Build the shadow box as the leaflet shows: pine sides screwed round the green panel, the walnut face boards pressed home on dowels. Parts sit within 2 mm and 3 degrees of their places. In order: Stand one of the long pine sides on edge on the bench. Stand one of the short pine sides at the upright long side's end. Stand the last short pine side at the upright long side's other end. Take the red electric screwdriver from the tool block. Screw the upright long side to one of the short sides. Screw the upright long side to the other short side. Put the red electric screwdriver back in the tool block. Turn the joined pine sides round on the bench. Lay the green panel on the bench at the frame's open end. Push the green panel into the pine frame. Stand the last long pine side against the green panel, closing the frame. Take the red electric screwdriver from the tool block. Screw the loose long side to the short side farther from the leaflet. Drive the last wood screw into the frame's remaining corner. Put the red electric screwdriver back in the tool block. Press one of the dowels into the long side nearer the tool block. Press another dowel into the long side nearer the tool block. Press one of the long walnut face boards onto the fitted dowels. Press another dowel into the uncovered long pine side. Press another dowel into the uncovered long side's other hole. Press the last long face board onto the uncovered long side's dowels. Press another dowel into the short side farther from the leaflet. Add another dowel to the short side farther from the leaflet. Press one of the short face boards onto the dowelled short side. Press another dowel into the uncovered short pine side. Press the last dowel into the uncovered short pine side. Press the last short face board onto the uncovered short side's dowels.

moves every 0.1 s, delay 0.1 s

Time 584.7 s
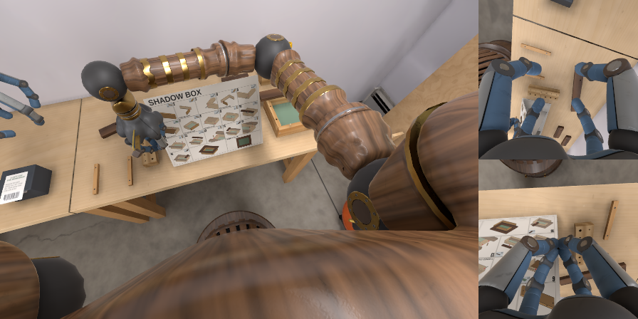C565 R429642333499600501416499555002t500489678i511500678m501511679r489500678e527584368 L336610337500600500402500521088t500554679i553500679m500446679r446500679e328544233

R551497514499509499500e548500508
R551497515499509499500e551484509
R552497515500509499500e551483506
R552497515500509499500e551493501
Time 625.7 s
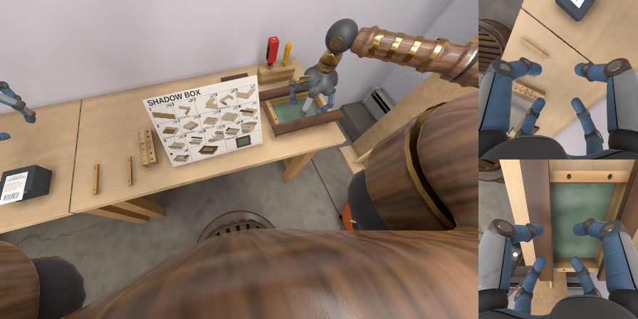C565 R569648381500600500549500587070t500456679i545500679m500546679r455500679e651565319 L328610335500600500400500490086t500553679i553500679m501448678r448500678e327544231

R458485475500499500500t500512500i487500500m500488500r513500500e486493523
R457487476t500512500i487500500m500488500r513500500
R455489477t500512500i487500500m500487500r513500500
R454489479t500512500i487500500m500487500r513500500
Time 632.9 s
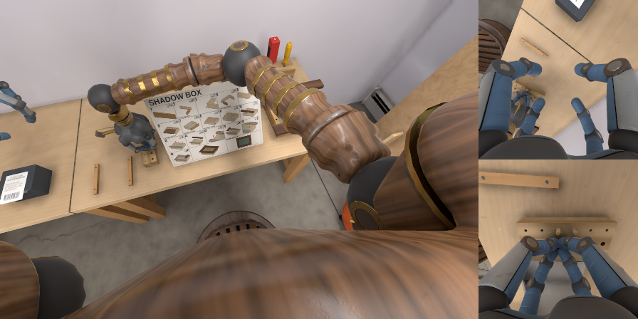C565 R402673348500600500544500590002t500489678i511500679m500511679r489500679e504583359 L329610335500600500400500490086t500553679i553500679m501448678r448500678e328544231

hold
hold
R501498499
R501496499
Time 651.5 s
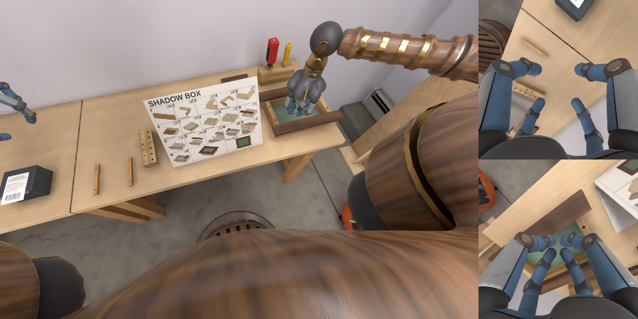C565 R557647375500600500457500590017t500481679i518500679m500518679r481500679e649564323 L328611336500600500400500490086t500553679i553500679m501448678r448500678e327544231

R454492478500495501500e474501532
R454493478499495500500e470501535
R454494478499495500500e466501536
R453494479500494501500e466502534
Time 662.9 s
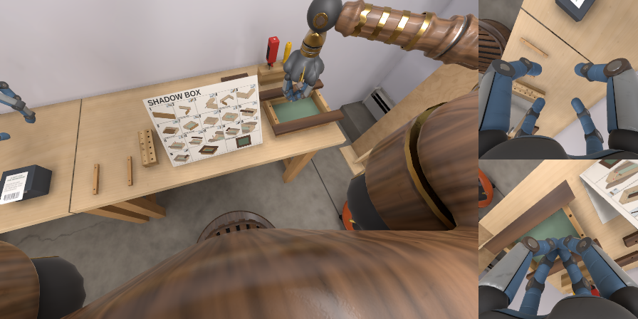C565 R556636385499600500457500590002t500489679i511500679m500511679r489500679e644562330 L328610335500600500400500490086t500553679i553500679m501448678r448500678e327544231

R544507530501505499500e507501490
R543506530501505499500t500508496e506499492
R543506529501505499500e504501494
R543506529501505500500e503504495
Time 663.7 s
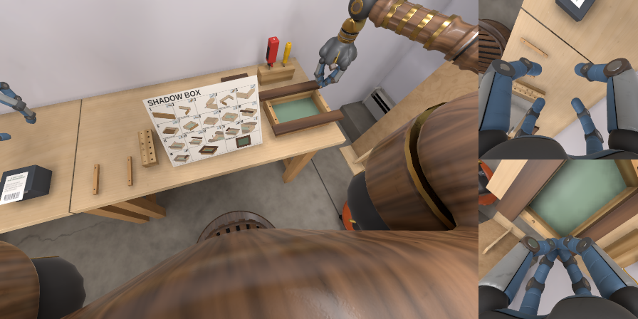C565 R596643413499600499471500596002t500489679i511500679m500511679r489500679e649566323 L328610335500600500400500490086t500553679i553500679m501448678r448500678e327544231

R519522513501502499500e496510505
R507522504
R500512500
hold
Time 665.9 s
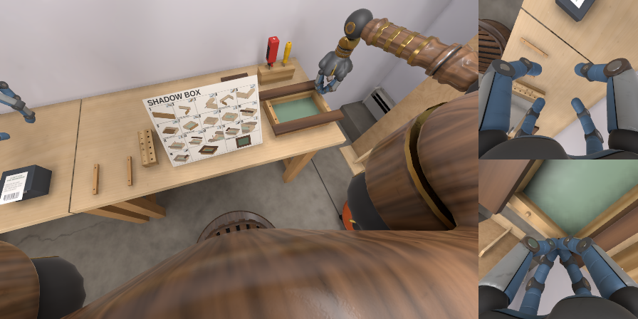C565 R600660417500600500473500596002t500489679i511500679m500511679r489500679e647575324 L328609335500600500400500490086t500553679i553500679m501448678r448500678e327544231

R500503499
R500503499
R500502499
R501503499
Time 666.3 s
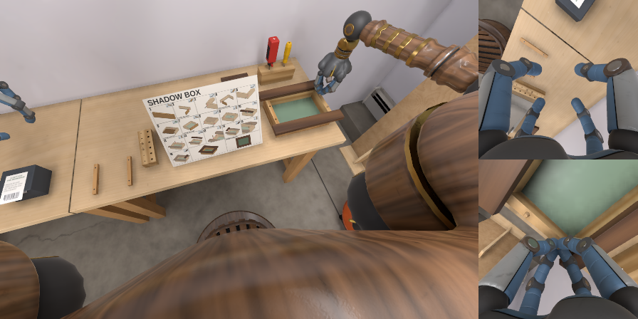C565 R600661417500600500473500596002t500489679i511500679m500511679r489500679e647576324 L328609335500600500400500490086t500553679i553500679m501448678r448500678e327544231

Ri488500493e498499503
hold
hold
hold
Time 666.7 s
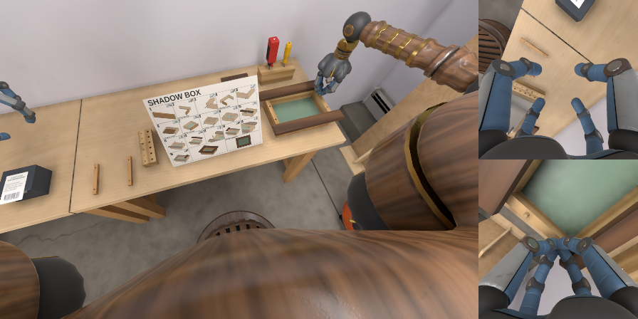C565 R600662417500600500473500596002t500489679i511500679m500511679r489500679e647576325 L328610336500600500400500490086t500553679i553500679m501448678r448500678e327544231

hold
R501501499t500504498i494500497m500495497r507500496
R501500499t500501500i499500500m500499500r501500500
R501499499t500499500i501500500m500501500r499500500
Rt500498500i501500500m500502500r498500500
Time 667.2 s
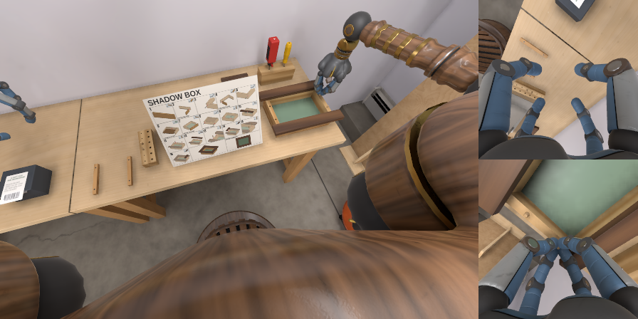C565 R600662417500600500473500596004t500488680i512500680m500512679r488500680e647576325 L328610336500600500400500490086t500553679i553500679m501448678r448500678e327544231

R501498499t500498499i502500499m500502499r498500499
R500496499
R500496499m500501500r499500500
R500497499
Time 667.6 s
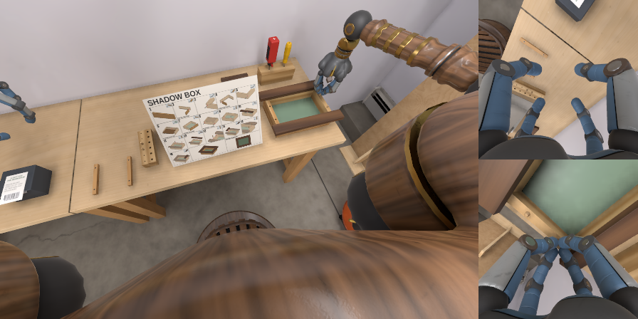C565 R600661417500600500473500596008t500486679i514500679m500514679r486500679e647575324 L328610335500600500400500490086t500553679i553500679m501448678r448500678e327544231

hold
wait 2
Rt500504500i495500500m500495500r505500500
hold
Rt500505500i495500500m500494500r506500500
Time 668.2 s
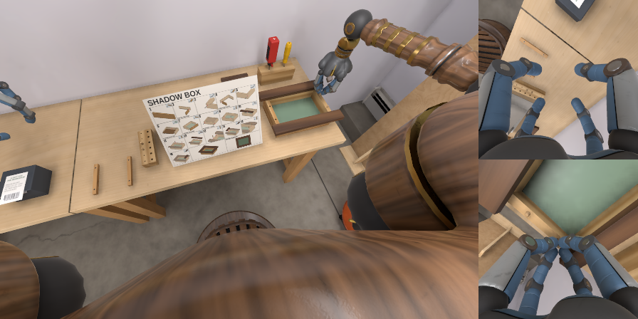C565 R600660417500600500473500596006t500488679i513500679m500513680r487500680e647575324 L328610335500600500400500490086t500553679i553500679m501448678r448500678e327544231

Rt500506500i494500499m500493499r507500499
R501500499t500505496i491500494m500490494r510500494
R501502499t500516488i474500482m500474481r526500481
R500504499t500527478i460500466m500460465r540500465
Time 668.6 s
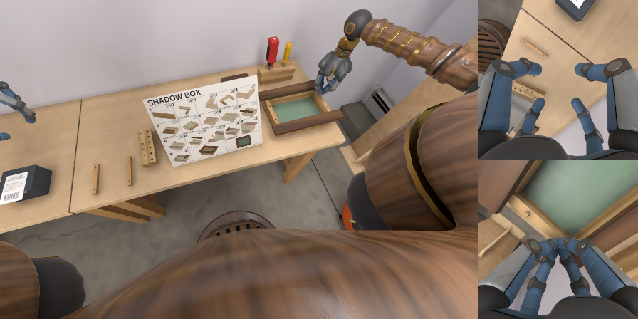C565 R601660417500600500473500596000t500491679i510500679m500510679r491500679e647575324 L328610335500600500400500490086t500553679i553500679m501448678r448500678e327544231

R500507499t500530476i457500460m499457460r543500460
R500510499t500526480i461500466m499462467r539500466
R500512498t500522484i465500472m499466473r534500472
R501513498t500519487i470501478m499471478r530499477
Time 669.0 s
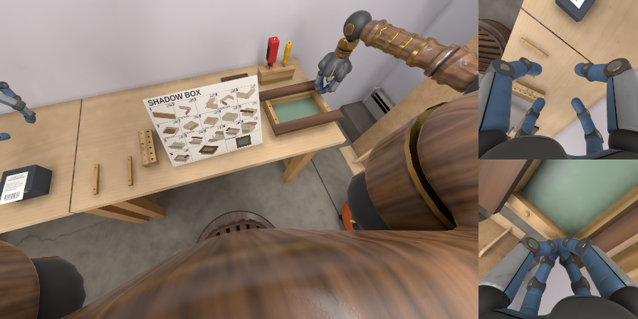C565 R601661418500600500473500596000t500493677i508499678m502508678r492501678e647576325 L328610336500600500400500490086t500553679i553500679m501448678r448500678e327544231

R501515498t500515491i475501483m498476483r524499483
R500517499t500511493i480502487m498481487r519499487
R500518499t500507496i485502491m498487492r514498492
R500519498t500503499i490502495m498493496r507497496
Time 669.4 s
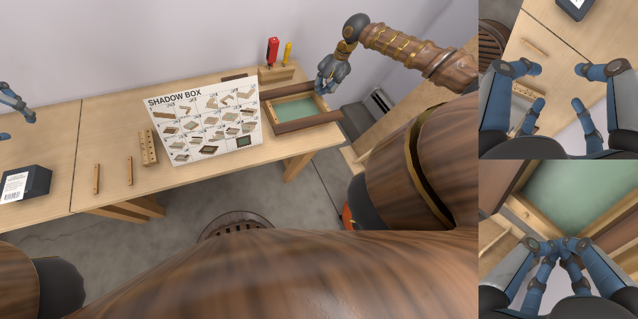C565 R601663418501600501473499596000t500493677i510498679m502507677r493503677e647577326 L328610336500600500400500490086t500553679i553500679m501448678r448500678e328544232

R501519499t500501499i493502496m496496498r505497497
R501519499
R501519499
R501516498
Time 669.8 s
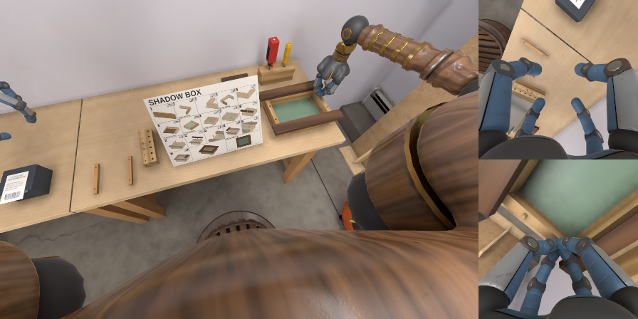C565 R601665418500600501473500596000t500489678i509498678m504508677r491503678e646578326 L328610336500600500400500490086t500553679i553500679m501448678r448500678e328544232

Re498504502
hold
hold
hold
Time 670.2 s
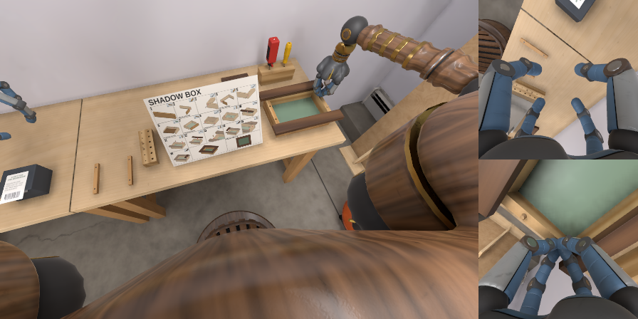C565 R601665418501600501473500596000t500489678i509498678m504508677r491503678e646577326 L328610336500600500400500490086t500553679i553500679m501448678r448500678e328544233

hold
R502511498t500503499i496501498m498497498r504498498
R502506498t500499500i499500500m500499500r501500500
R501503498i501500500m500501500r499500500
R501499498t500498500i502500500m500502500r498500500
R501494498t500498500i502500500m499502500r498499500
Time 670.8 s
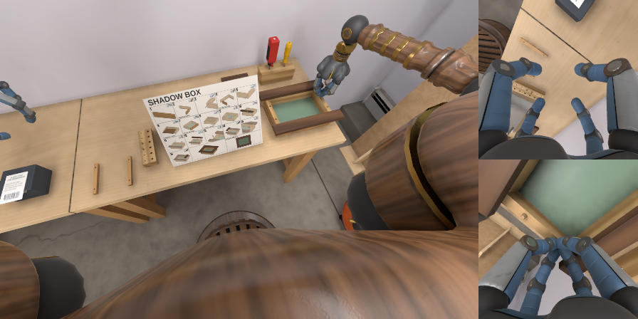C565 R600664417500600500473500596002t500488678i510497678m504509678r489504678e646577325 L328610336500600500400500490086t500553679i553500679m501448678r448500678e327544231

R501488498t500497500i503500500m499503500r497499500
R500481499t500496500i505501500m498506500r494498500
R500478499i505502500m498506500e500489502
R500481499t500497501i504502501m497505502r496498501e500489502
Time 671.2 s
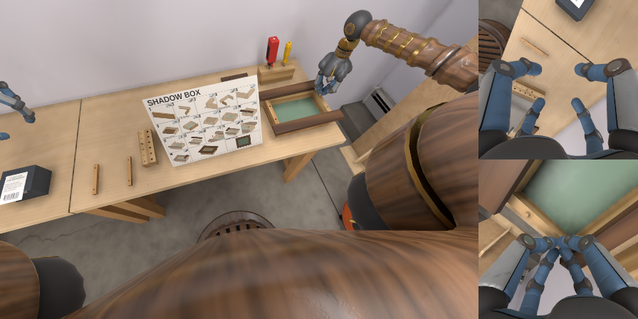C565 R600659417500600500473500596008t500485678i514498678m503513677r486503678e647575324 L328609335500600500400500490086t500553679i553500679m501448678r448500678e327544231

R500485499r498498501e499491503
R500492499m499502501
hold
hold
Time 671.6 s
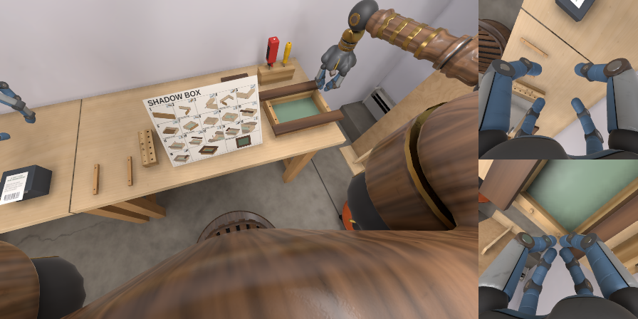C565 R600653417500600500473500596016t500482679i517499679m500518679r482500679e647571324 L328610335500600500400500490086t500553679i553500679m501448678r448500678e327544231

R500499499i501501500
L502500500t500504500i504500500m499496500r496500500
Ri501500500 L512503506500501500500m499495500
L523506514500503500500
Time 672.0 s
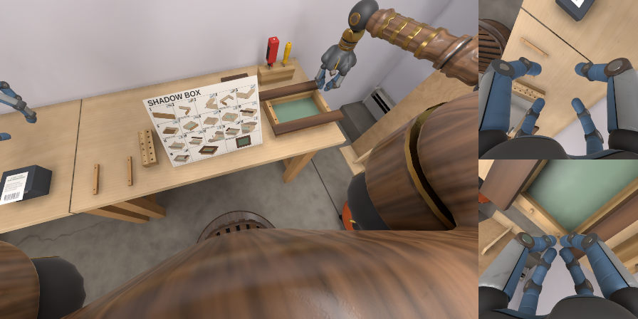C565 R600653417500600500473500596017t500482679i518500679m500518679r482500679e647571324 L329610336500600500400500490090t500555679i555500679m500446678r446500678e327544231

L534509522500505500500
L541511526500505500500e502503535
L544512528500505500500e503503536
L544511527501505500500e504506537
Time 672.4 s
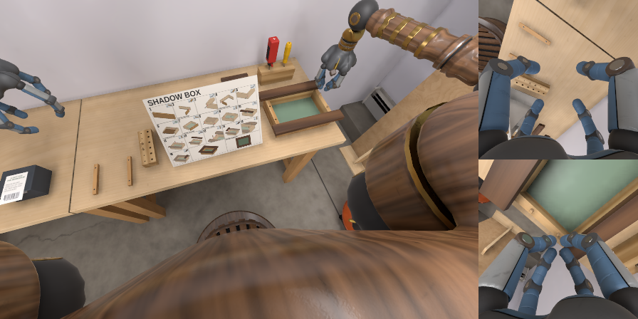C565 R600653417500600500473500596017t500482679i518500679m500518679r482500679e647571324 L345614346500600499400500497094t500557679i557500679m500443678r444500678e327546241

R501499499 L544511527501506500500e506506540
L544512527500506500500e508508543
L544512528500505499500e510508544
L544512528501505499500e511508541
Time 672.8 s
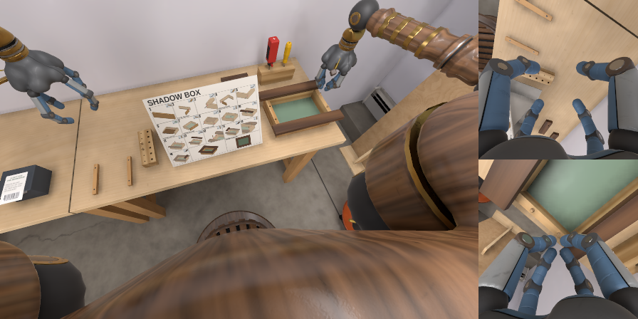C565 R600653417500600500473500596017t500482679i518500679m500518679r482500679e647571324 L367620360500600499400500507094t500557679i557500679m500443678r444500678e331548262

L543511527501506500500e513509541
L543511527501506500500e516509543
L544511527501505500500e518509543
L544512527501505500500e521510544
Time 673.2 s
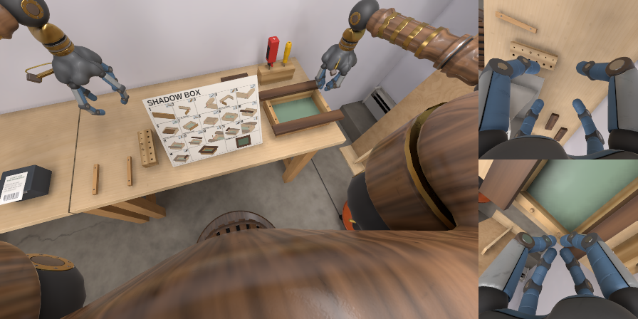C565 R600653417500600500473500596017t500482679i518500679m500518679r482500679e647571324 L386626373500600500401500515094t500557679i557500679m500443678r444500678e338552280

L543512527500506499500e523510543
L543511528500506499500e525507541
L543511527501505500500
L543512527501505500500
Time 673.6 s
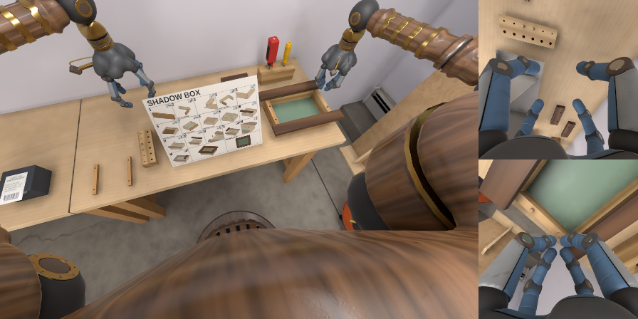C565 R600653417500600500473500596017t500482679i518500679m500518679r482500679e647571323 L406631385500600499403500523094t500557679i557500679m500443678r444500678e348554298

L543511527501506500500e532510539
L543511527501506500500e534507537
L543511527501505500500e535509534
L543512527501505500500e538512534
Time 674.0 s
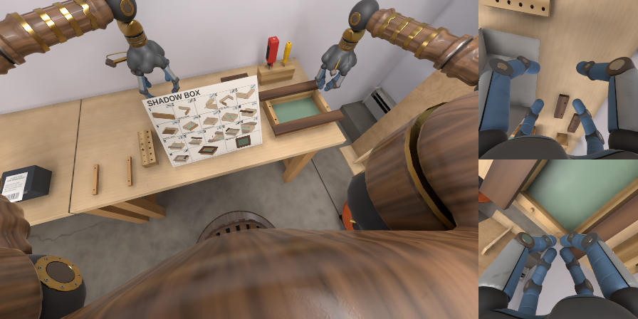C565 R600653417500600500473500596017t500482679i518500679m500518679r482500679e647571323 L425636398500600499405500532094t500557679i557500679m500443678r444500678e363558314

L543511527501505500500e540510532
L542511527501505499500e541509529
L542512527502506499500e545510530
Re498502503 L543511528502506500500e548510527
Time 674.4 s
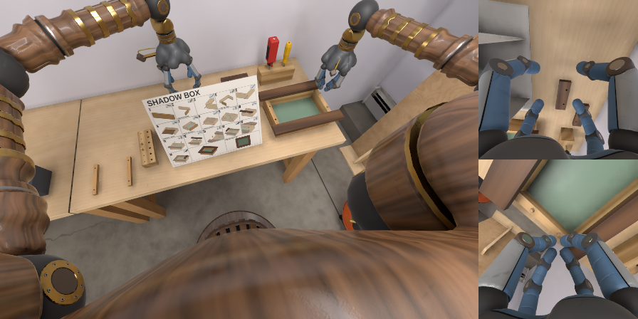C565 R600653417500600500473500596017t500482679i518500679m500518679r482500679e647571323 L444642411500600499408501540094t500557679i557500679m500443678r444500678e381562328

L543513527501505500500e552511526
L541516526501505500500
L535525523502504500500
L527534518502503500500
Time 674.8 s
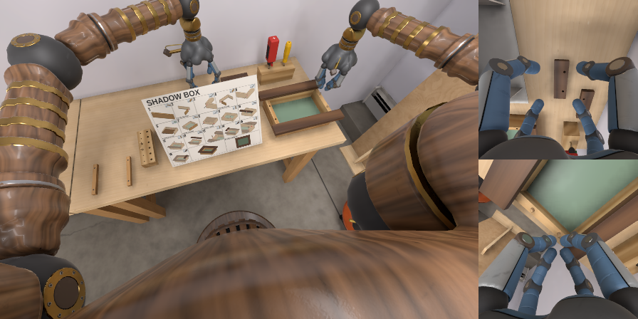C565 R600653416500600500473500596017t500482679i518500679m500518679r482500679e647570323 L462650422500600499411501546094t500557679i557500679m500443678r444500678e403567337

L515536509501502500500
L504531502e517518502
L498517500502500500500e506507500
L498504499e503502500
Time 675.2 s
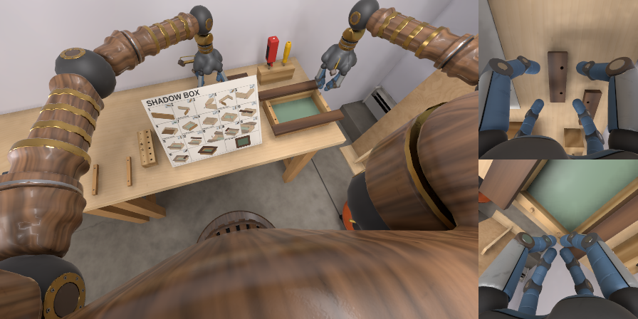C565 R600653416500600500473500596017t500482679i518500679m500518679r482500679e647571323 L467663425500600499412500548094t500557679i557500679m500443678r444500678e411575338

L499499498
hold
hold
hold
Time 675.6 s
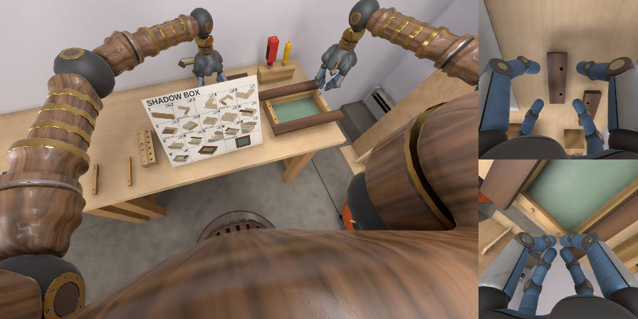C565 R600653416500600500473500596017t500482679i518500679m500518679r482500679e647571323 L467663425500600500412500548094t500557679i557500679m500443678r444500678e410574338

L498499498
L497498498
L498498498
hold
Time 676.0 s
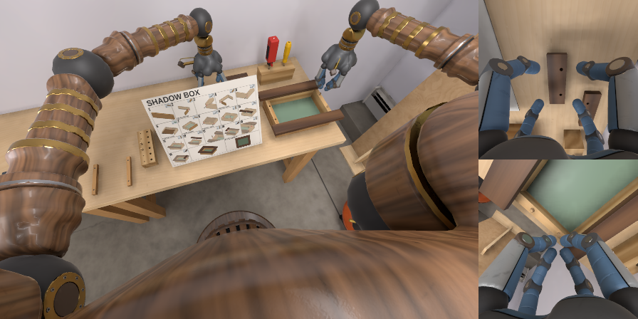C565 R600653416500600500473500596017t500482679i518500679m500518679r482500679e647571323 L466663425500600500412500548094t500557679i557500679m500443678r444500678e410574338

hold
L499508498
L500517498
L500523498
L500525499
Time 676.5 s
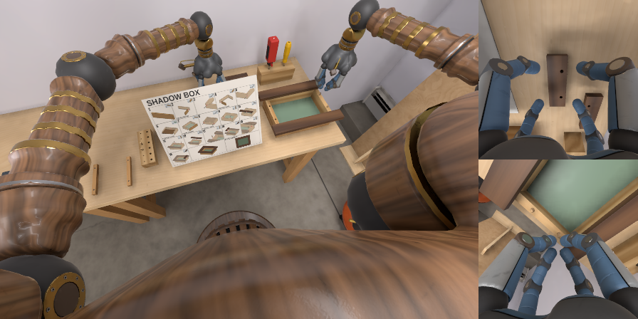C565 R600653416500600500473500596017t500482679i518500679m500518679r482500679e647571323 L466667425500600500412500548094t500557679i557500679m500443678r444500678e410577338

L500523499
L500520498
L499515498e509507500
L499511498
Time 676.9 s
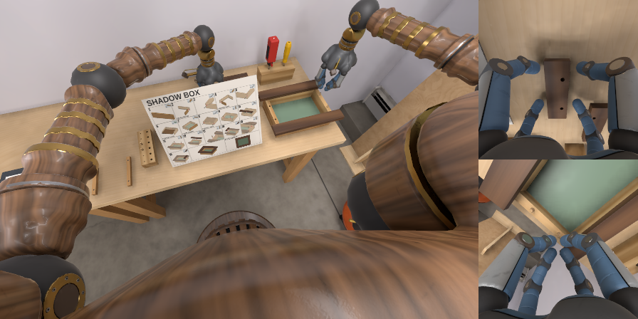C565 R600653416500600500473500596017t500482679i518500679m500518679r482500679e647571323 L467677425500600499412500548094t500557679i557500679m500443678r444500678e413583338

L499505499
hold
hold
Lt500498500i498500500m500502500r502500500
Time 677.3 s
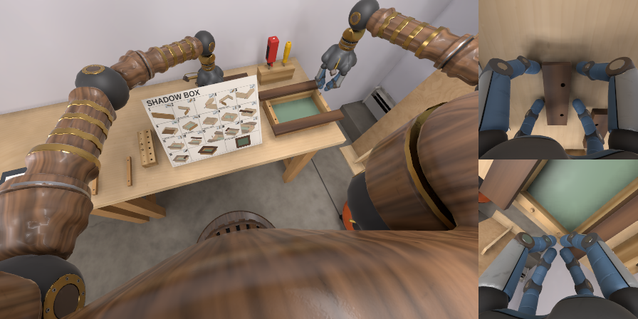C565 R600653416500600500473500596017t500482679i518500679m500518679r482500679e647571323 L466681425500600500412500548094t500556679i556500679m500443678r444500678e414584338

Lt500496500i495500500m500504500r504500500
Lt500496500
Lt500496500i496500500m500504500r504500500
Lt500496500i496500500m500504500r504500500
Lt500496500i496500500m500504500
Lt500496500i496500500m500504500r503500500
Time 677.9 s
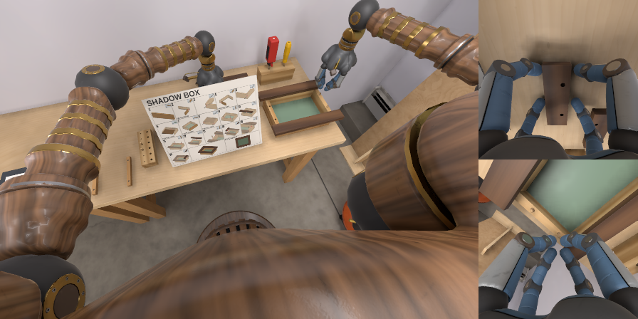C565 R600653416500600500473500596017t500482679i518500679m500518679r482500679e647571323 L466681425500600500412500548082t500550678i550500679m500449678r450500678e414584338

Lt500496500i496500500m500504500r503500500
Lt500496500i496500500m500504500r503500500
Lt500496500i496500500m500504500r503500500
Lt500501500i501500500m500499500r503500501
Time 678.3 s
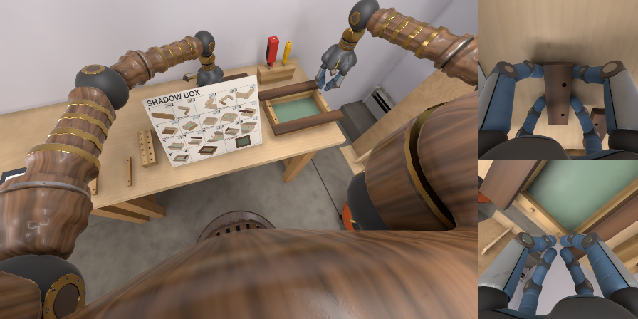C565 R600653416500600500473500596017t500482679i518500679m500518679r482500679e647571323 L466681425500600500412500548073t500545679i546499679m500453679r453500678e414584338

Lr503500501
Lt500497499i496501499m500504499r502500499
Lt500491498i487501497m500512497r509500497
Lt500486496i480501494m500519494r516500494
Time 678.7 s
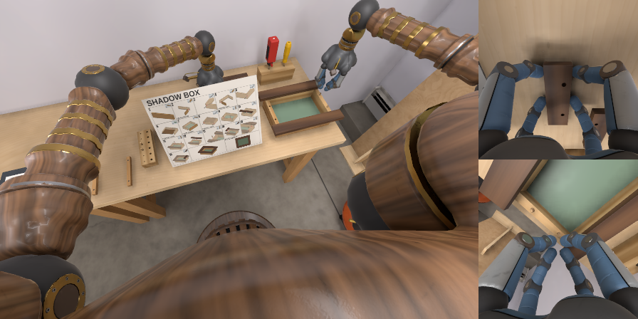C565 R600653416500600500473500596017t500482679i518500679m500518679r482500679e647571323 L466681425500600500412500548073t500545678i546499679m500453678r455500678e414584338

Lt500487496i481501493m499518494r517499494
Li482504493m497514495r516497494
Lt500489496i483506494r515495495
Li483507494
Li483508494m495513496r514494495
hold
Rt500497500i502500500m500503500r497500500 L499496498
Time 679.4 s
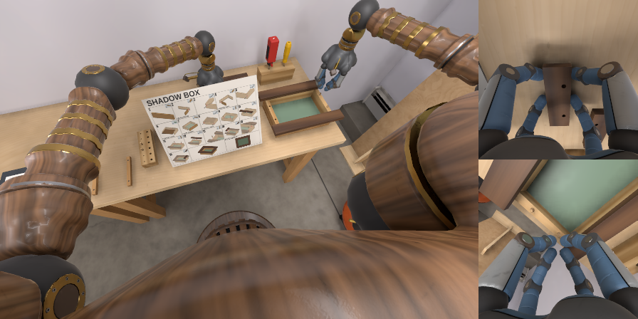C565 R600653416500600500473500596017t500482679i518500679m500518679r482500679e647571323 L466681425500600500412500548064t500542678i542496678m502458677r458503677e414584338

Rt500492500i508500500m500508500r491500500 L499485498500500499500i483509494r514493495
R499496498t500487500i513500500m500513500r486500500 L499472498
R498485498t500484500i517500500m500517500r483500500 L499459496500501496500i483510493m494513495
R496472498501500502500t500483500i518500501m500518501r482500501 L498450494501502493500e477480497
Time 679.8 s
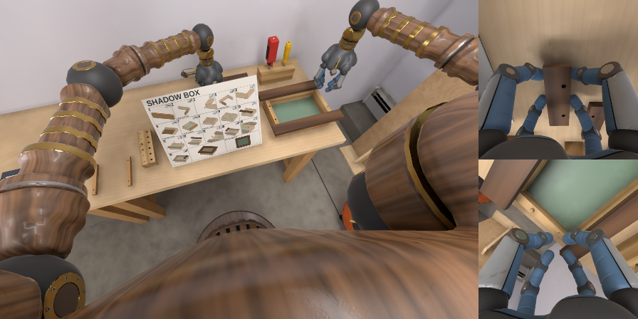C565 R600652416500600500473500596037t500471679i528500678m500528679r472500678e647570323 L466673424501600500412501548064t500542678i542497678m502458677r458502677e411581337

R486463495502499506500t500483500i519500501m500518501r482500501 L496447491501502489500e469481493
R476460491503498509500t500483500i518500500m500518500r482500500 L496447489501502486500i483511493m492513495r514492494e465486489
R467464489504497513500t500485500i517500500m500517500r483500500e505501492 L495448488501503484500e466491488
R460469488504496516500e505510490 L495448488501503484500i483512493r514491495e469496487
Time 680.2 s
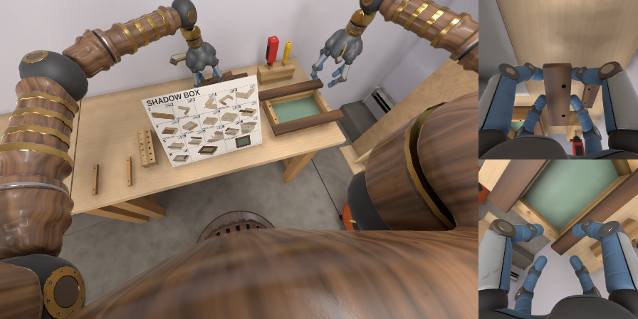C565 R592636414490599504471493596082t500448679i550500679m500550679r450500679e649566320 L466650421518598502415514551064t500542678i542497678m502459677r458502677e396573334

R458473488505496518500i506500500e504517490 L496449488501503484500e472497487
R457475488505496518500e503521491 L496450488501503484500e475499487
R457474487505496518500e502523492 L496449488501503483500i483513493m491513495e478502487
R457474487505496518500e500525493 L495450487501503482500e479506487
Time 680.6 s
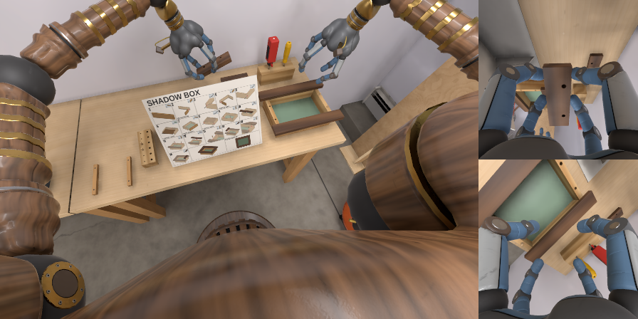C565 R570623409462592511469477592097t500442679i558500679m500558679r442500679e652574314 L465625416543590503424534556064t500542678i542497678m502459677r458502677e378570325

R457475487505496518500e498527495 L494453487501503482500m490513495r514490494e481508487
R457475487505496518500e496529496 L494455487501503482500e483511488
R457475487505496518500e495531498 L494459487501504481500e487516487
R457475488505496519500e492532499 L493464486501504481500e488520488
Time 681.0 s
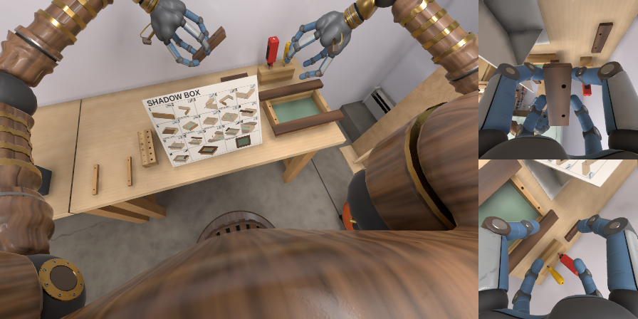C565 R554613405442580514472464589097t500442679i558500679m500558679r442500679e652582312 L464607411563578502437549559064t500542678i542497678m502459677r458502677e371573320

R456475488505496519500e490533501 L493470486502504481500t500488495m489513495r514489494e490523488
R456475487506496518500e488533502 L493475486502503482500
R456476487506496518500e485534504 L492479486501503482500
R456476487505496518500e482535506 L492482486501504481500m488513495r514488495
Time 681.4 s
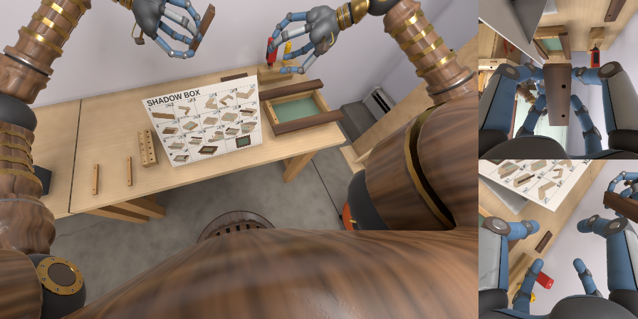C565 R531600399420558516479448583097t500442679i558500679m500558679r442500679e648598311 L461593405583555500457564564064t500542678i542497678m502458677r458502677e364585312

R456476488505496518500e480536507 L492486486502504481500
R456475488505496518500e477536508 L492489486502504482500
R456476487506496518500e475536508 L492492486501503482500
R456476488506496518500e473535509 L491494486501503482500
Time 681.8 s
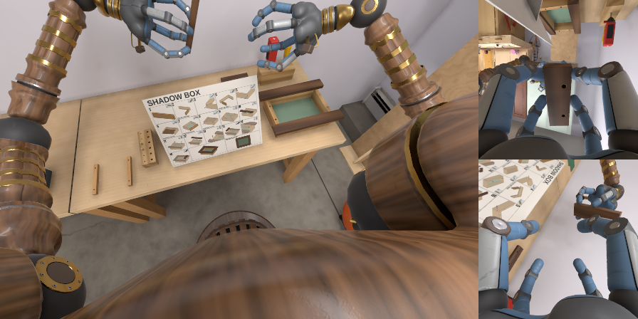C565 R514590395408537515488439578097t500442679i558500679m500558679r442500679e641609314 L459587400594534497477570567064t500542678i542497678m502458677r458502678e364595308

R456476487505496518500e469535511 L491494486502504482500
R455476488505496518500e466534512 L492494486502504482500
R453479490505497516500 L494495488501503485500
R453483492504498513500 L495496491501502488500
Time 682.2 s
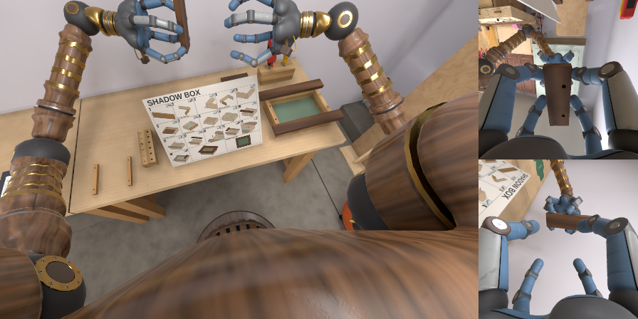C565 R492577390401509511502431572097t500442679i558500679m500558679r442500679e626625320 L455583394600506493501572570064t500542678i542497678m502458677r458502678e368613301

R458489495503499508500e472512518 L497497494
R467495498501499504500e481502517 L499498497500501498500
R482498499e489500510
R494500499e495501504 L501500498
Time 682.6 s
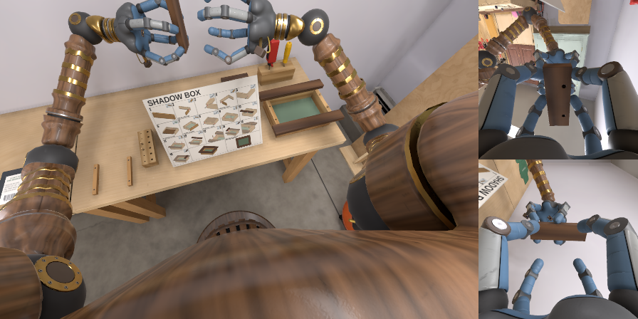C565 R479575389400501509506429571097t500442679i558500679m500558679r442500679e618627326 L455583393600500491506571570064t500542678i542497678m502458677r458502678e370616301

Re499501501
hold
hold
hold
R491499501500500501500
